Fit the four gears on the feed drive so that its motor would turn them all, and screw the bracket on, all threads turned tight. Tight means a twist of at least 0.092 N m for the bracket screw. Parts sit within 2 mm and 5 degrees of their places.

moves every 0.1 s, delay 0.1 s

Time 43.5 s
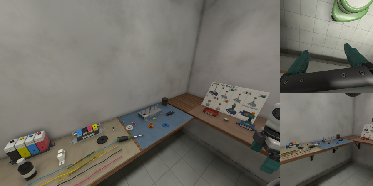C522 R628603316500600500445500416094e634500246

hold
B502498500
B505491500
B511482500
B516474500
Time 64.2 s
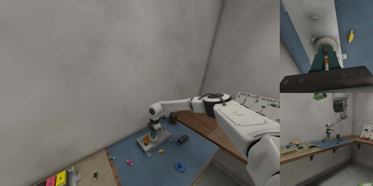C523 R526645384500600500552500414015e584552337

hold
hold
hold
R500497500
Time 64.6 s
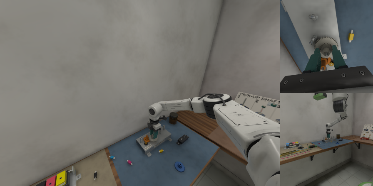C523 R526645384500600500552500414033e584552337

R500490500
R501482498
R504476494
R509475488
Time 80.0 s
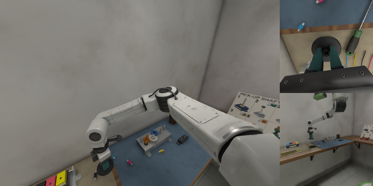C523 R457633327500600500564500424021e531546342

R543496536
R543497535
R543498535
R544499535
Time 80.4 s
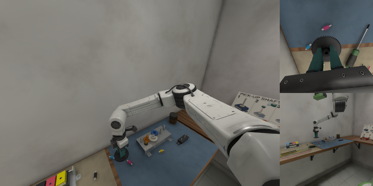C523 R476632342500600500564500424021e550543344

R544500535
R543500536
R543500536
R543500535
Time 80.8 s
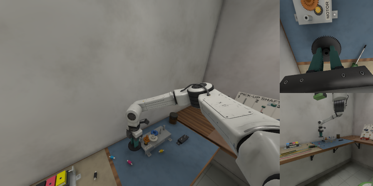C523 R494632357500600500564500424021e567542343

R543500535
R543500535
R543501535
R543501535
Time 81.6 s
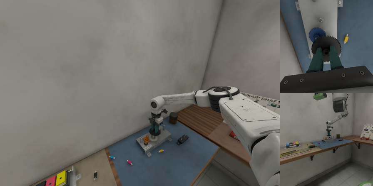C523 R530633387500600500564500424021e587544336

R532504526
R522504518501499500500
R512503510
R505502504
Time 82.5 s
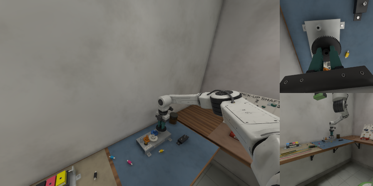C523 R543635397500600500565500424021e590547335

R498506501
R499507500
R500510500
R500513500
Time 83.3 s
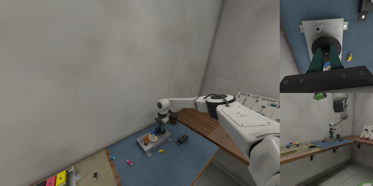C523 R542643397500600499565500424021e587552336

R500503499
hold
hold
R500500500500500500540
R500500500500500500540
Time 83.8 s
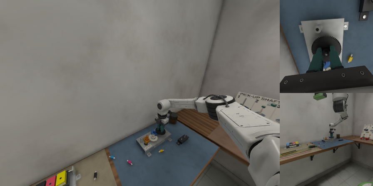C523 R542644397500600500565500424021e587553336

R500500500500500500540
R500500500500500500538
hold
hold
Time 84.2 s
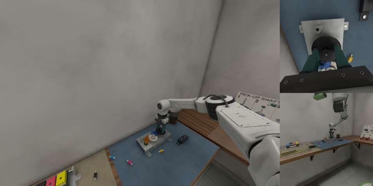C523 R542644397500600500565500424046e587553336

hold
hold
R500495499
R500486499
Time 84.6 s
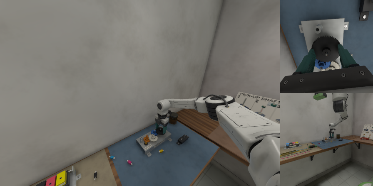C523 R542644397500600500565500424062e587553336

R496478495
R488473487
R477476476
R468483467e502485500
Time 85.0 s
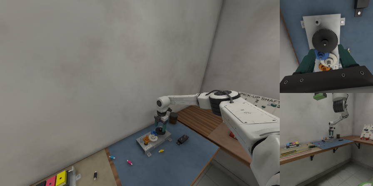C523 R539635394500600500565500424062e589548335

R463491461e497491502
R460495458
R460497458
R461499458499499500500
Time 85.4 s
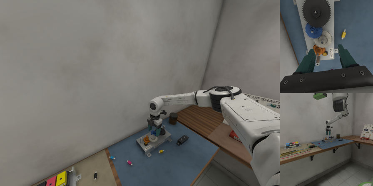C523 R523632377500600500565500424062e588543336

R461498458
R460499458
R460499458
R460500458
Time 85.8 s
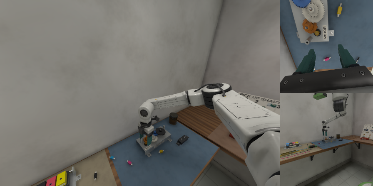C523 R504632358500600500566500425062e578541340

R461500459
R461501458
R461501458500499500500
R460502458
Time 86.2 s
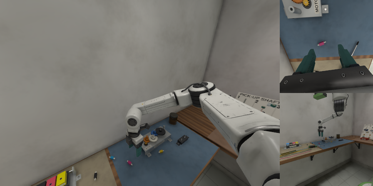C523 R490632342500600500566500425062e568541342

R460502459
R460503458
R461503458
R461504458
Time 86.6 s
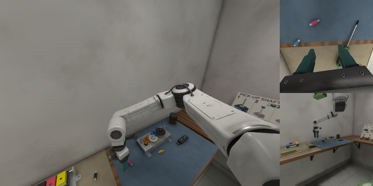C523 R473633325500600500566500425062e550543344

R461504459
R461505459
R461506458
R461506458500499500500
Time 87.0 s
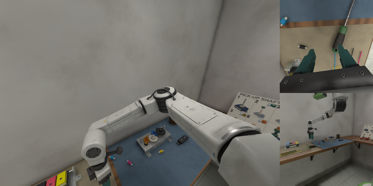C523 R457635308500600500566499425062e529546342

R461507458
R461507459
R461507459500500501500
R461508459
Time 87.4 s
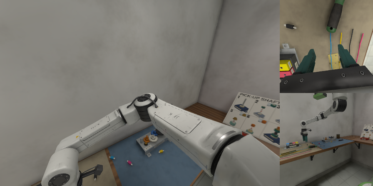C523 R438639288501600500567499426062e503552331

R461508459
R461509458
R461509459500499501500
R462510459
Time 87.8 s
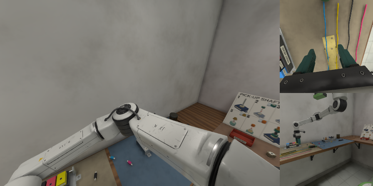C523 R424642273500600500567499426062e489555320

R463512461
R466515464
R475518473
R485517484
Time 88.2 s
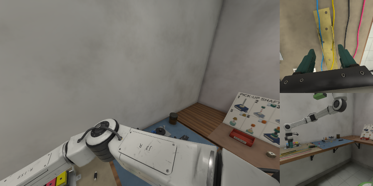C523 R409648257500600500567499426062e475561303

R493513494
hold
R500501500
hold
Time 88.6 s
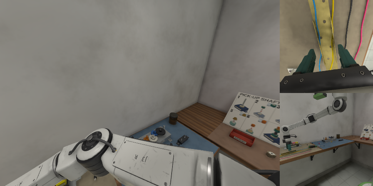C523 R407652254500600500567500426062e472565296

hold
R501506500
R501513500500499499500
R502518499
R501519499
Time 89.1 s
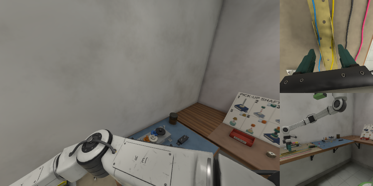C523 R407656254501600500568499427062e472567294

R501518499
R501514500
R501508500
hold
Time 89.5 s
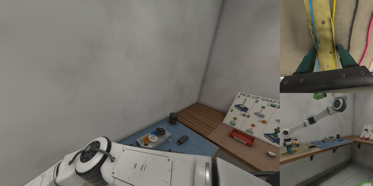C523 R407662254501600500568499427062e472570292

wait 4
R500499500
hold
R500499499
hold
hold
hold
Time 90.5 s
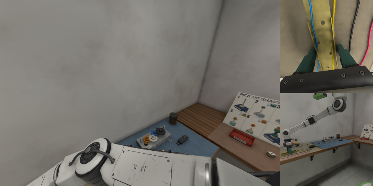C523 R407663254501600500568499427062e472571292

R500499500500500500460
R500499500500500500460
R500500500500500500460
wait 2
R501499500500500500460
R501499500500500500490
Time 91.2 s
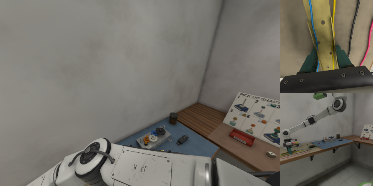C523 R407663254501600500568499427049e472571292

R500499500501500500490
R500499500500500500490
R500499500500500500500
R501494501
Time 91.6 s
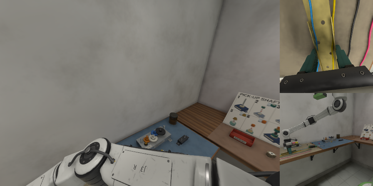C523 R407663254501600500568499427048e472571292

R501487501501499501500
R506478507501496501500
R514472516500490500500
R523471526500484500500
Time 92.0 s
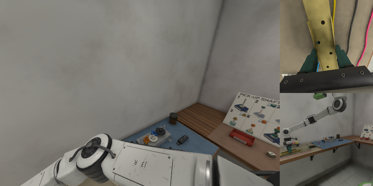C523 R408658255500600501570501429048e473567295

R531475534500479499500
R535480538500476499500
R537484541500475499500
R537487541500474500500
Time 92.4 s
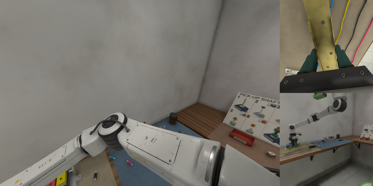C523 R420648268500600501587501451048e482559312

R538489541500474499500
R538491542500474499500
R537492542500474499500
R537493542500474500500
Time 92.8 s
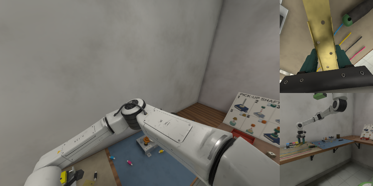C523 R435643285500600501599500487048e499553328

R538494542500474500500
R538494542500474500500
R538495542500474499500
R538495542500473499500
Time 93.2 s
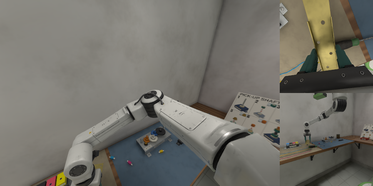C523 R451641303499600500597501524048e518548338

R538495542500473500500
R538495542500474500500
R538496542500474500500
R537496542500474499500
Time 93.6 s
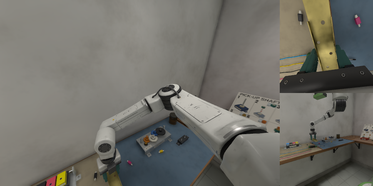C523 R467639320499600500581500559048e537543343

R538496542501474499500
R538496542501473500500
R538495542500473500500
R537495542500474500500
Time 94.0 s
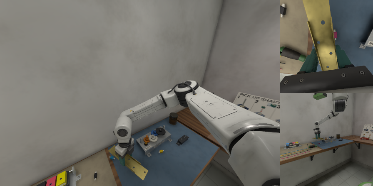C523 R485638340500600501548500587048e559539344

R537496541500474500500
R538496542500473500500
R538496542500473500500
R538497542500473500500
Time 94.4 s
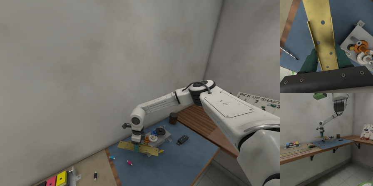C523 R500636358500600500512500599048e573539341

R537497542500473499500
R537497542501473499500
R537498541501474500500
R536499539500476500500
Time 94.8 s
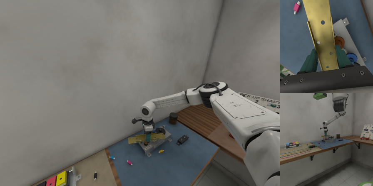C523 R516636376500600500474500597048e582541338

R531499534500478500500
R523501526500482500500
R516502518501488500500
R509502510501494500500
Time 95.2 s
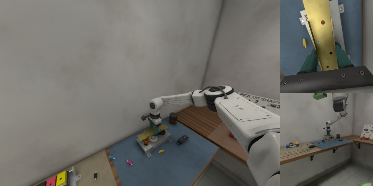C523 R527636388500600500450500586048e584544337

R504500504
R500499501500499500500
R500499500
hold
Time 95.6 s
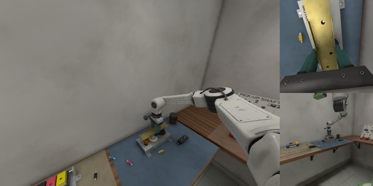C523 R529637390500600501445499583048e584545337

hold
hold
R499502500499500500500
R499504500
R499505500
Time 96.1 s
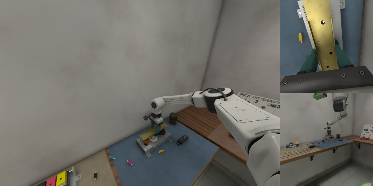C523 R529637390500600500444500583048e584546337

R499504500
R499504500500499501500
R500504500
R500504500500500500500
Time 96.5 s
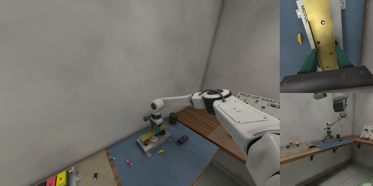C523 R529640390499600500444500583048e583547338

R500504500
hold
hold
hold
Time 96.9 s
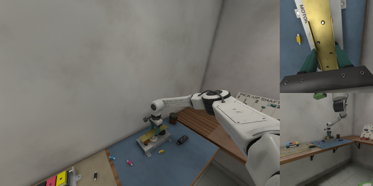C523 R529641391499600500444500583048e583548338

hold
R500500499500500500510
R500500499500500500509
hold
hold
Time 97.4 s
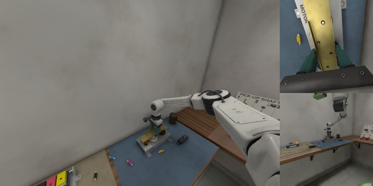C523 R529641390499600500444500583059e583548338

R500499500
R500493500
R502487500
R510485500500499499500
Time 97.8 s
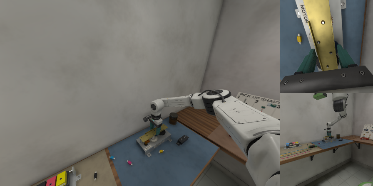C523 R529639390500600500444500583057e584547338

R519487501500497499500
R532491502500494500500
R544496502500492500500
R552499502500491500500
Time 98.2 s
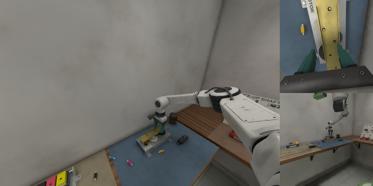C523 R539635391500600500439500579057e589544336

R553500502500491500500
R554501502500491500500
R554501502500491500500
R554501502500491500500
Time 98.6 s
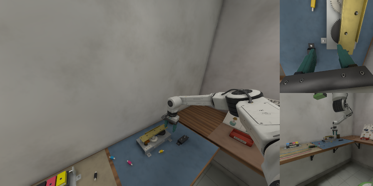C523 R561635392500600500429500571057e601544329

R554502502500491500500
R552507502499491500500
R548513502499491500500
R537522502500493499500
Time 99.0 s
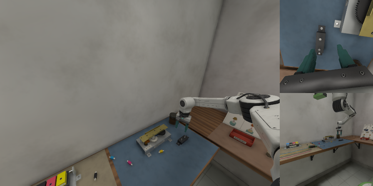C523 R583637393500600499420500561057e610547322

R525529501501496499500
R512527501500498500500
R505520500500499500500
R501510500
